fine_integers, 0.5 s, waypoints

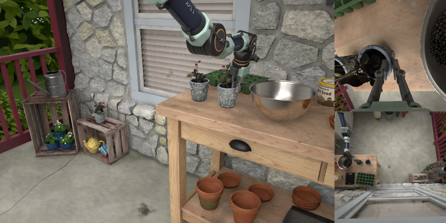R 639 96 981, 26 23 -94, -18 -94 -28, 12. Base. Camera -449 -467 1378, 68 62 -39, 66 -75 -3
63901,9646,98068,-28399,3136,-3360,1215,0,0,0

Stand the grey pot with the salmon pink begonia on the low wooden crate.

63935,9712,98917,-28363,3138,-3366,0,30,-27,0
